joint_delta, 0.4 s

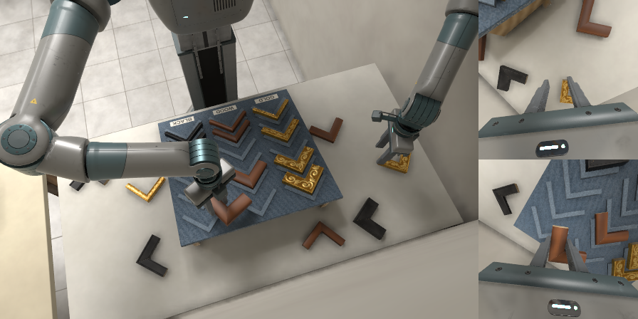R joints 85 32 -102 110 -109 76 54, 588 -121 186, 17 -1 -99, -47 88 -9, 38. L joints 92 61 -121 101 -97 59 -71, 556 430 118, 3 -1 -100, -92 40 -3, 47. Torso joints 892. Base. Camera 818 -104 1086, -36 9 -93, 28 96 -2

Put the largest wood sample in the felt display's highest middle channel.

R476381467484440493456490 L433482504315587456175500 T501 B500500500
